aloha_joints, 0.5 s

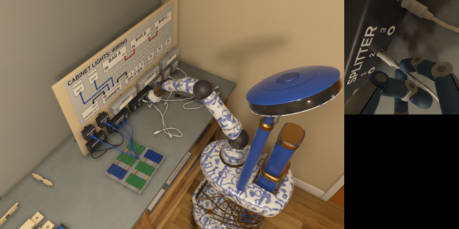R joints -5 38 -13 90 28 23 153, 703 -36 44, 53 1 -85, -85 0 -53, 14, tips 0 29 103, 6 2 141, -9 4 143. Torso joints 477. Base. Camera -139 899 1360, 38 -54 -76, -82 -57 0
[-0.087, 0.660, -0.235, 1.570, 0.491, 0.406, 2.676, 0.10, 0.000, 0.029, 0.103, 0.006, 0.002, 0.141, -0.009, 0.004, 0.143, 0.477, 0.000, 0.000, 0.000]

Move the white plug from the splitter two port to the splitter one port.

[-0.087, 0.661, -0.236, 1.567, 0.490, 0.406, 2.676, 0.10, 0.000, 0.028, 0.101, -0.010, -0.004, 0.130, 0.007, -0.004, 0.132, 0.477, 0.000, 0.000, 0.000]
